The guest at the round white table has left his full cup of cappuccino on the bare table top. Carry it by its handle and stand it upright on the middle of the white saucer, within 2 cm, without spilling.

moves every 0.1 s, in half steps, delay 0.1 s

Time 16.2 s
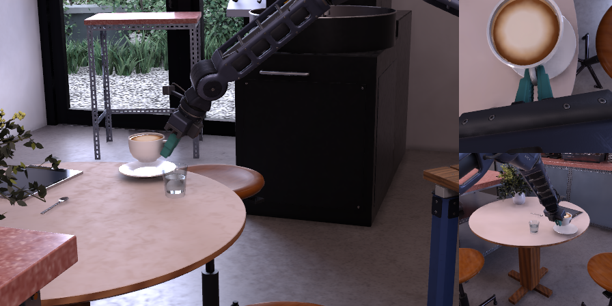C514 R457620724450584519535500594008e591501704

R498504514e498508505
Re498504501
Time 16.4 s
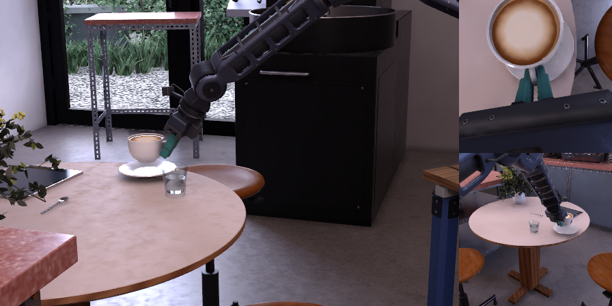C514 R456620725450584519535500594008e591502705

Re499500498
Re498498496
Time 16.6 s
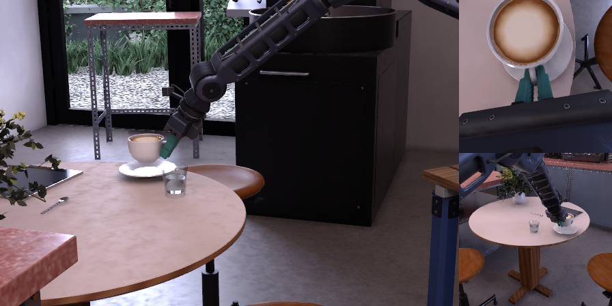C514 R456621726450584519535500594008e591503706

Re498498496
Re498498496
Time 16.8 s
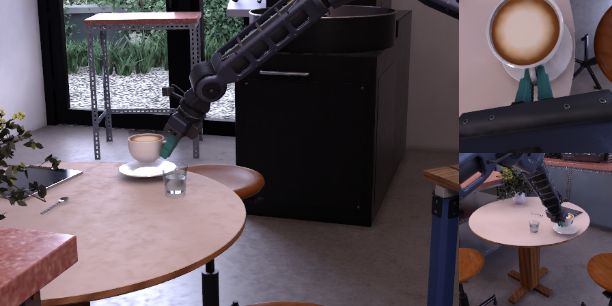C514 R456621726450584519535500594008e591503706

Re498498496
Re498498496
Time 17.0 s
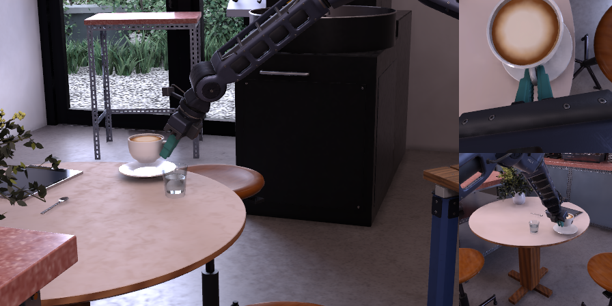C514 R456621726450584519535500594008e591503706

Re498498496
R501496502e500498496
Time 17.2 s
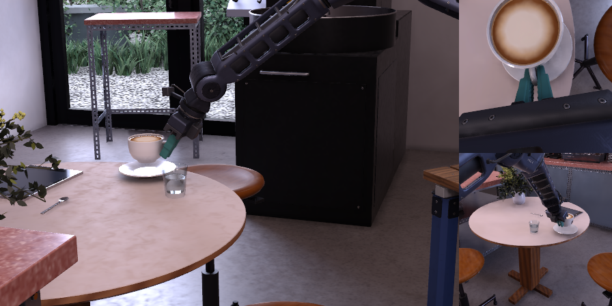C514 R456621726450584519535500594008e591503706

Re500498496
Re500498496
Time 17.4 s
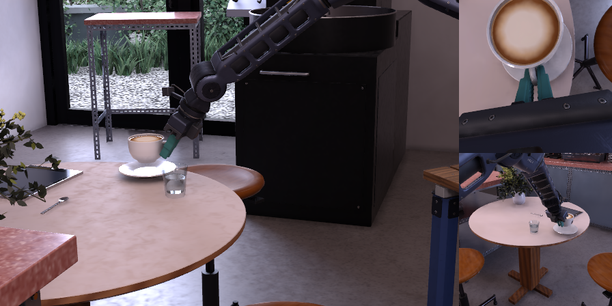C514 R456621726450584519535500594008e591503706

Re498498496
Re498498496
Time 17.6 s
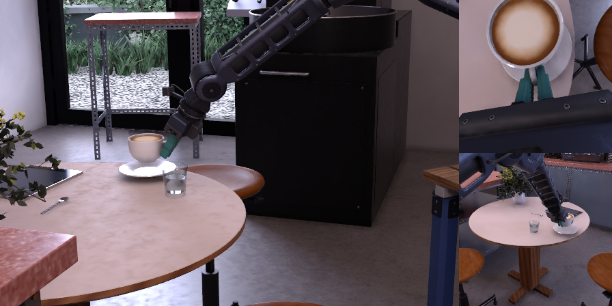C514 R456621726450584519535500594008e591503706

Re498498496
Re498498496
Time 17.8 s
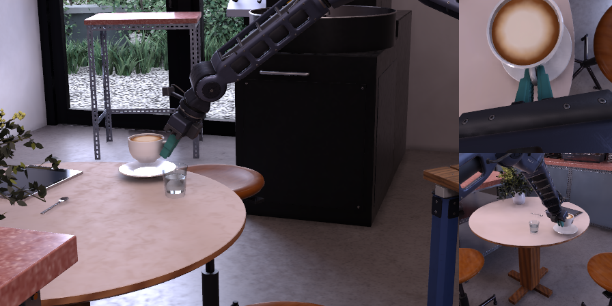C514 R456621726450584519535500594008e591503706

Re498498496
Re498498496
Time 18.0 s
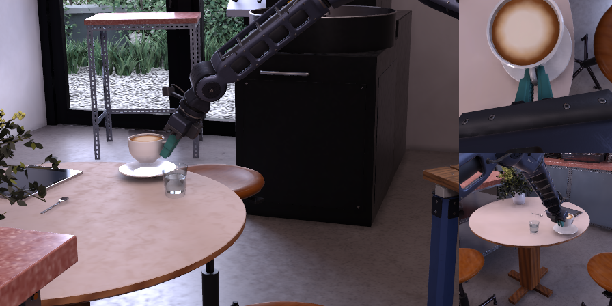C514 R456621726450584519535500594008e591503706

Re498498496
Re498498496
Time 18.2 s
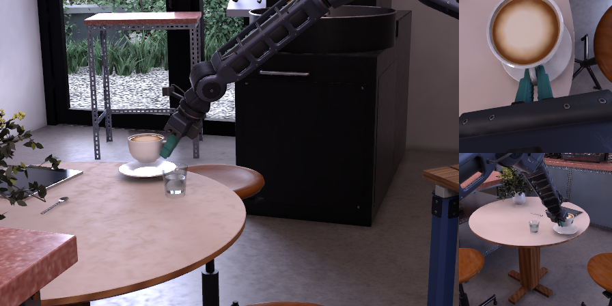C514 R456621726450584519535500594008e591503706

Re498498496
Re498500496
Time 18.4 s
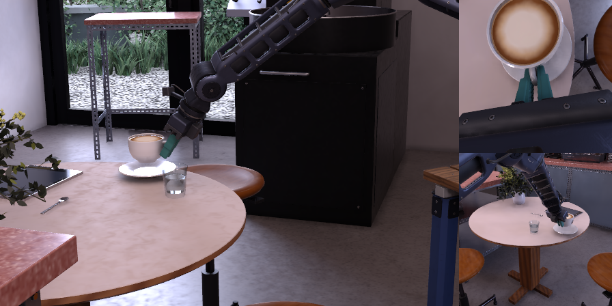C514 R456621726450584519535500594008e591503706

R500502500e498502496
R500510500e496506495
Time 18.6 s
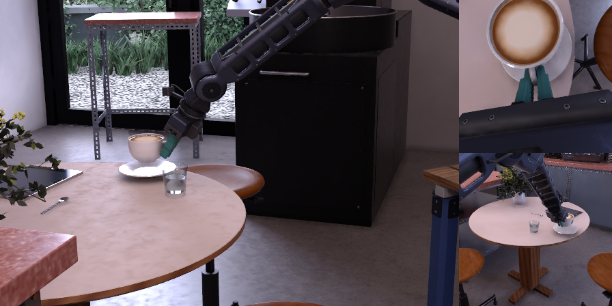C514 R456621726450584519535500594008e591503706

R501522502e491514495
R499528503e489518494
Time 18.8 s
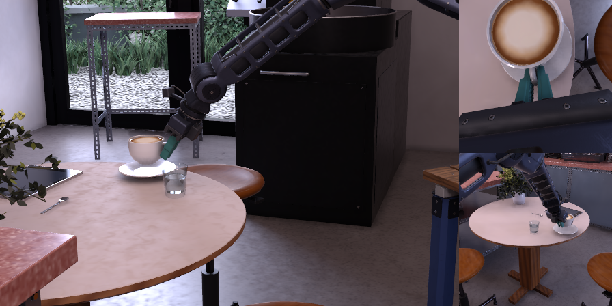C514 R456622726450584519535500594008e590503706

R499528503e489518496
R499524503e491514495
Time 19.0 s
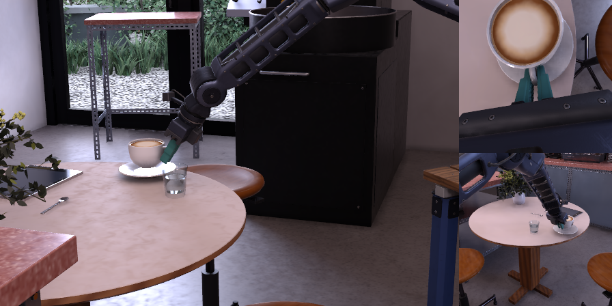C514 R456625727450584519535500594008e590505706

R501514502e494510496
R501508502e496504495
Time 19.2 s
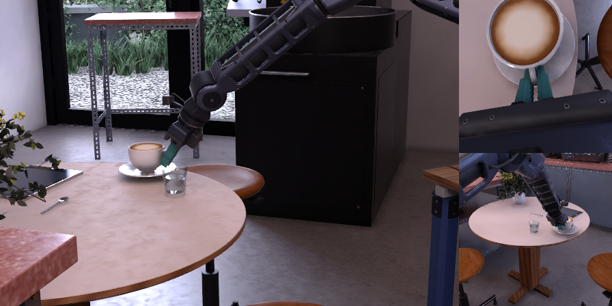C514 R456627727450584519535500594008e589506706

Re498500495
Re498500495
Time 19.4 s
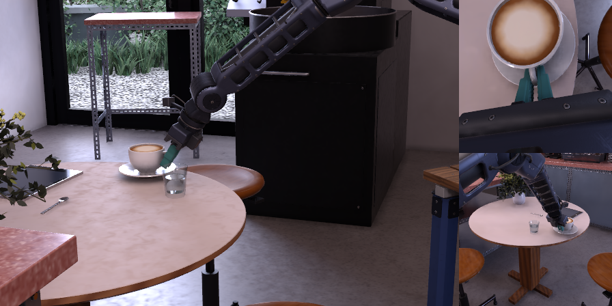C514 R456627727449584519535500594008e589507706

Re498500496
Re499502498
